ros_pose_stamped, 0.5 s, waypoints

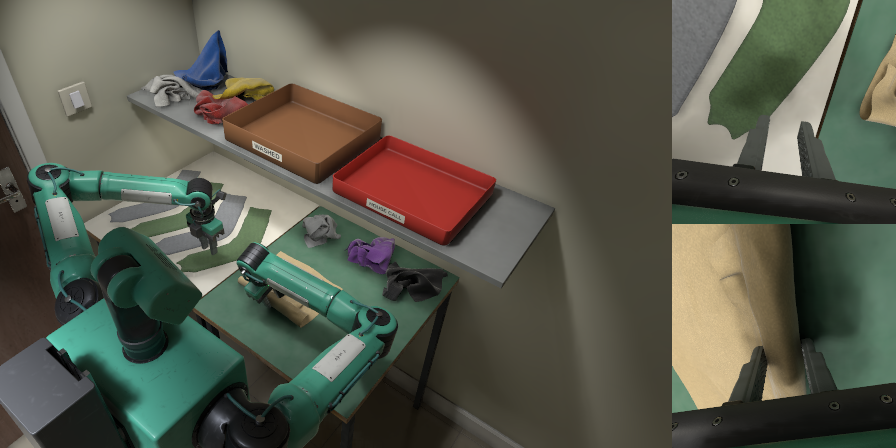R 502 126 805, 26 -1 -97, -97 0 -26, 36. L 491 371 872, 1 0 -100, 1 -100 0, 30. Base. Camera -193 -590 1960, 61 44 -66, 60 -80 3
right_pose: {position: {x: 0.5018, y: 0.1258, z: 0.8048}, orientation: {x: -0.701, y: 0.701, z: -0.094, w: 0.090}}
right_gripper: {position: 0.0359}
left_pose: {position: {x: 0.4909, y: 0.3713, z: 0.8716}, orientation: {x: 1.000, y: 0.003, z: 0.003, w: 0.001}}
left_gripper: {position: 0.0296}
base: {forward: 0.0000, left: 0.0000, turn_left: 0.000}

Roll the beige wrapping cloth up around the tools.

right_pose: {position: {x: 0.5021, y: 0.1255, z: 0.8037}, orientation: {x: -0.701, y: 0.701, z: -0.095, w: 0.088}}
right_gripper: {position: 0.0277}
left_pose: {position: {x: 0.4910, y: 0.3716, z: 0.8714}, orientation: {x: 1.000, y: 0.003, z: 0.003, w: 0.001}}
base: {forward: 0.0000, left: 0.0001, turn_left: 0.000}
